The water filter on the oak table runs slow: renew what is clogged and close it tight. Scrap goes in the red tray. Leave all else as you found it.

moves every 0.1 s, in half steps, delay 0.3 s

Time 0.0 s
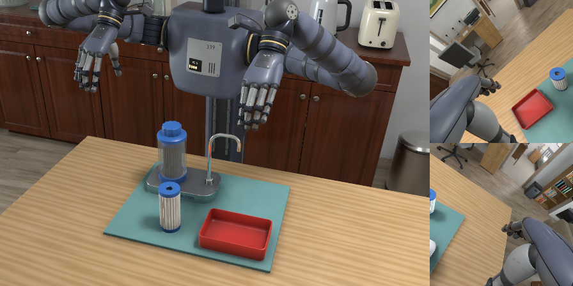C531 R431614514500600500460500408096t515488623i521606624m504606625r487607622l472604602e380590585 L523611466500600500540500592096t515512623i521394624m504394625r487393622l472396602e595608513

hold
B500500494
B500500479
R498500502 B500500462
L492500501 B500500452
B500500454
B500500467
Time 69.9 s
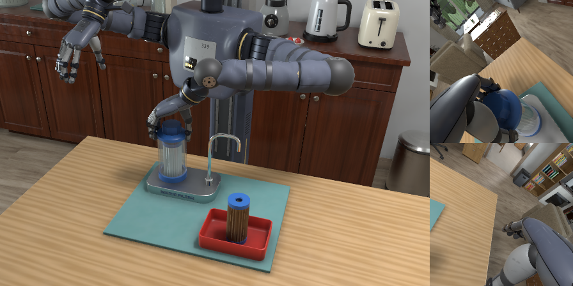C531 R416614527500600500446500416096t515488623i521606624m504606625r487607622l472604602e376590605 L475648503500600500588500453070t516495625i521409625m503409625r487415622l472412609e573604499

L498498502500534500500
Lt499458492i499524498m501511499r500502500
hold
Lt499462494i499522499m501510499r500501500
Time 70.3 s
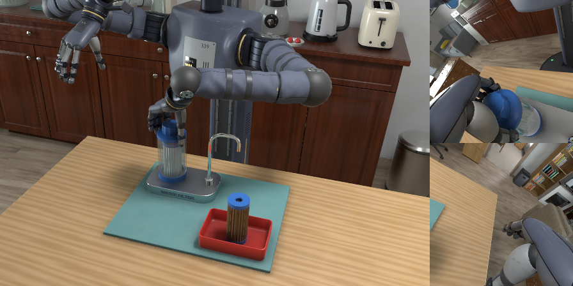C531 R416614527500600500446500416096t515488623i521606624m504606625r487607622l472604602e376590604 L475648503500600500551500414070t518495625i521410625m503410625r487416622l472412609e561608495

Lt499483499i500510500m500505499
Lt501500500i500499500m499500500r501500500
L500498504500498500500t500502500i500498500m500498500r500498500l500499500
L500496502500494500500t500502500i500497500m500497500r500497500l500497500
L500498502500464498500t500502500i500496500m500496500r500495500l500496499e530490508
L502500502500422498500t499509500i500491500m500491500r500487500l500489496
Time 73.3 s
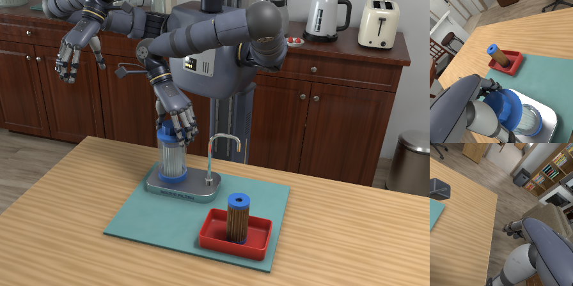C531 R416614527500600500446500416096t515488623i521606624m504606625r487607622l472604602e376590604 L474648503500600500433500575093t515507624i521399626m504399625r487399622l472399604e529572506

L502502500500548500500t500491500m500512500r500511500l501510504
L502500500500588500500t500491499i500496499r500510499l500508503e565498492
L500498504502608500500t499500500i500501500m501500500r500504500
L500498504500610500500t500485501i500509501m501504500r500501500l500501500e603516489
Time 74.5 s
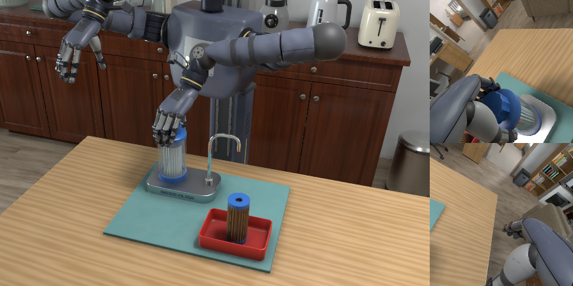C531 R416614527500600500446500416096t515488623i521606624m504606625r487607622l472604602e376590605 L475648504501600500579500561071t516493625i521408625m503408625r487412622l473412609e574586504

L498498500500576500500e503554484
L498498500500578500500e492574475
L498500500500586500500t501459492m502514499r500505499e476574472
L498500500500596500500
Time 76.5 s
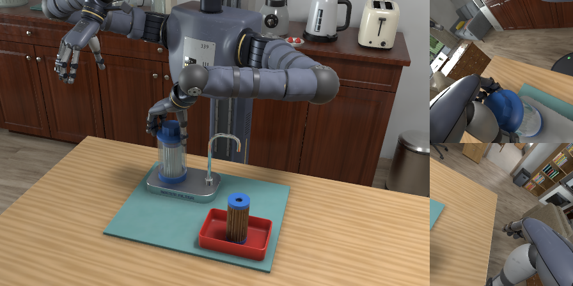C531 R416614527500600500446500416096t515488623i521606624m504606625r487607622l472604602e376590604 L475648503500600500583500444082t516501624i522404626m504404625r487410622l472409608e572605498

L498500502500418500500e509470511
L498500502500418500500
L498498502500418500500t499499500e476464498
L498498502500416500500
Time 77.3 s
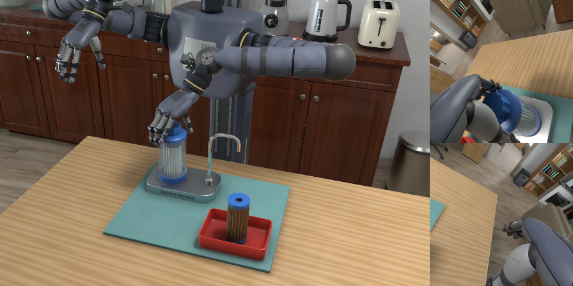C531 R416614527500600500446500416096t515488623i521606624m504606625r487607622l472604602e376590604 L475648504500600501576500565095t515508624i521398626m504399625r487398622l473402605e570591501

L498500500498388498500e380468498
L498500500500388498500e385460515
L500502500502390496500e396440533
L500500500502398496500e411436544
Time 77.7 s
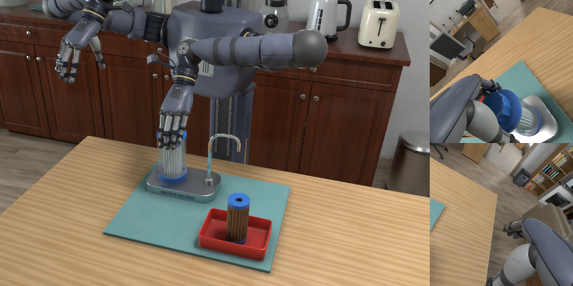C531 R416614527500600500446500416096t515488623i521606624m504606625r487607622l472604602e376590604 L474648504499600500508500600095t515508624i521398626m504399625r487398622l473402605e547583499

L500496500500434498500
Le479486513
hold
hold
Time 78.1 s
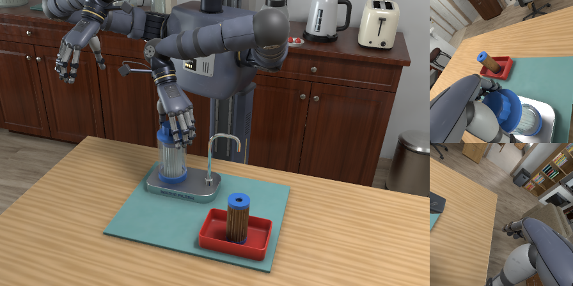C531 R416614527500600500446500416096t515488623i521606624m504606625r487607622l472604602e376590604 L474648503500600500437500577095t515508624i521398626m504399625r487398622l473402605e530572506

L500500500500500500500
hold
L500500500500502500500t500491500i500506500m500508500r500507499l499508504
L500502500500504500500t500487500i500509500m500512500r500511499l499512504
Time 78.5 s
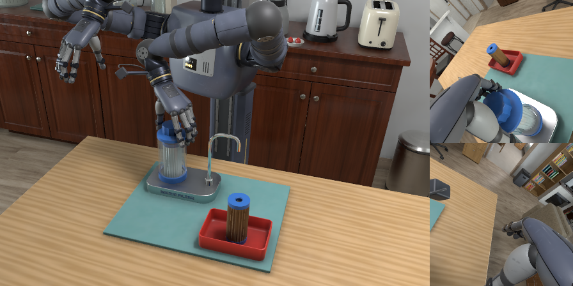C531 R416614527500600500446500416096t515488623i521606624m504606625r487607622l472604602e376590604 L474648503500600500433500575095t515508624i521398626m504399625r487398622l473402605e529571506

L500502500500528500500t500488500i500510499m500512500r500511500l500511503
L500502502500570500500t500489500i500502500r500512500l500503500
L500500504500600500500t500491501i500502501m501501500r500502500l499492498e577500491
L502498504500610500500t501475499i500511502m501506500r500498500
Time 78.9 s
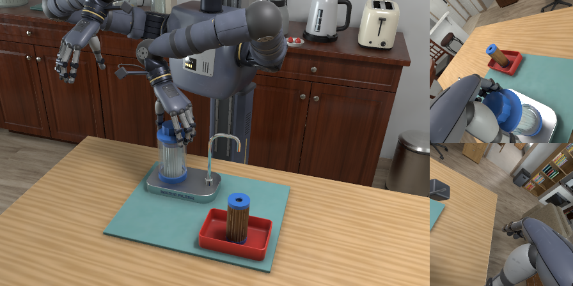C531 R416614527500600500446500416096t515488623i521606624m504606625r487607622l472604602e376590604 L474648503500600500440500580074t515497624i521407625m503408625r487408621l473416611e531571506

L502500502500610500500t502460494i499521501m501511499e611522489
L502500500500610500500t502461493i499522500m501513499r500501500l500497499
L500500500500606500500t503460492i499523499m501515498r500506500l500501500e617544496
L500500498502600502500l500501500
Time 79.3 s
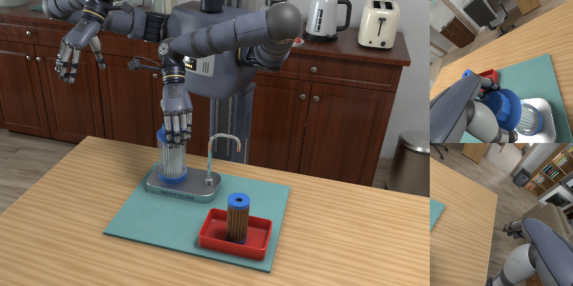C531 R416614527500600500446500416096t515488623i521606624m504606625r487607622l472604602e376591604 L474648504500600500504500600072t515493625i521406626m503407625r487411622l472410609e550574504

L500500498502594502500r501505500
L500500500500586502500r501501500e561536510
L498500500498580500500
L498500500500576500500
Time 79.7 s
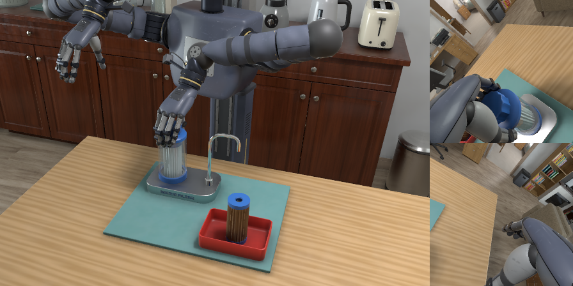C531 R416614527500600500446500416096t515488623i521606624m504606625r487607622l472604602e376590604 L475649504500600501573499568070t516493625i521408626m503408625r487413622l472411609e572584504

L498500500500574502500e513544491
L498500500500574502500e501562482
L498500500500578500500t501459491r500502500e484572475
L498500500500588500500e464568472
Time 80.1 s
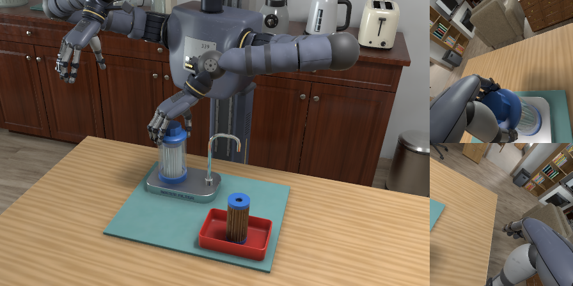C531 R416614527500600500446500416096t515488623i521606624m504606625r487607622l472604602e376590604 L475649504501600500599499515070t516493625i521408626m503408625r488413622l472410609e578591504

L498500500502600500500
L496500502502606500500
L496500502502600500500
L496498504502562500500
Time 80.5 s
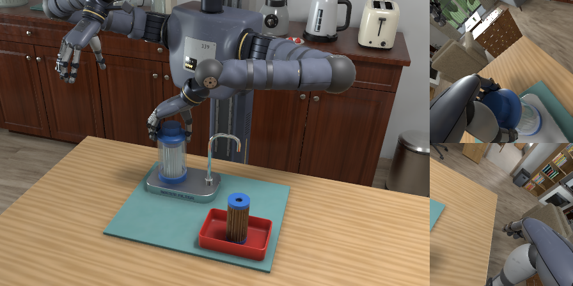C531 R416614527500600500446500416096t515488623i521606624m504606625r487607622l472604602e376591604 L475649503500600499589500455070t516493625i521408626m503408625r488413622l472410609e572604498

L498498504500522498500
L498498506t499460492r500501500
hold
Lt498471496i500516500m501510499
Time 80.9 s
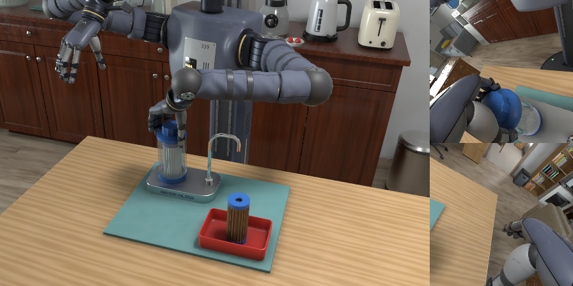C531 R416614527500600500446500416096t515488623i521606624m504606625r487607622l472604602e376591604 L475649503499600500551500414070t517493625i521408626m503408625r488413622l472410609e561607495

Lt500491500i500504500m500503500r500501500
Lt500501500i500499500m500499500r500499500l500499500
L500498504500498498500t500501500i499497500m500497500r500497500l500497499
L500498504500486498500t500502500i499496500m500496500r500496500l500497499
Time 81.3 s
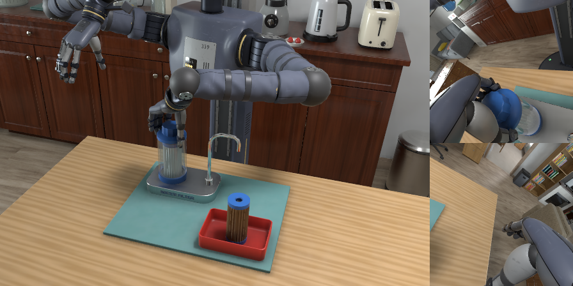C531 R416614527500600500446500416096t515488623i521606624m504606625r487607622l472604602e376591604 L475649503500600500551500414072t517494625i522408626m503408625r487413622l472410609e561607495

L500498504500446500500t500503500i500496500m500495500r500494500l500495498e547490513
L502500504500410500500t500514499i500491499m500489500r500488500l500490496
L504498504500402500500t499514498i500492499m500493500e569482525
L502498504500406500500t499507499i500497500m501498500l500496498e557472524
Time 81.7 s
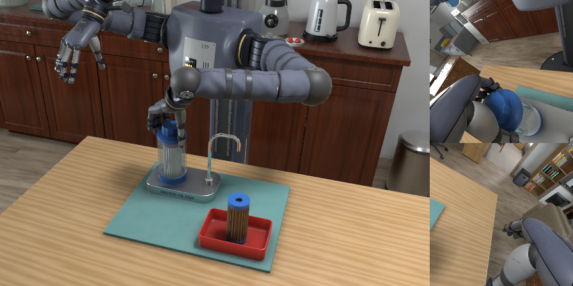C531 R415615527500600500446500416096t515488623i521606624m504606625r487607622l472604602e376591605 L474649503500600499573499431083t516500625i521402626m503403625r487407622l472405607e565606496

L498500502500410502500t499499500i500503501r500498500
L498500502500416502500t500497501e525472518
L498500502500418500500t500497501
L498498502500418500500
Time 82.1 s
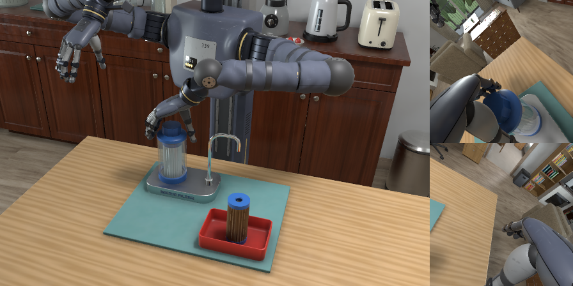C531 R416614527500600500446500416096t515488623i521606624m504606625r487607622l472604602e376590605 L475649503500600500600500494096t515510624i521398625m504398625r487398622l472399604e577601501

L498498504500418500500e474464496
L498500502500416500500
L498500500500408500500e435458488
L498500500500402500500
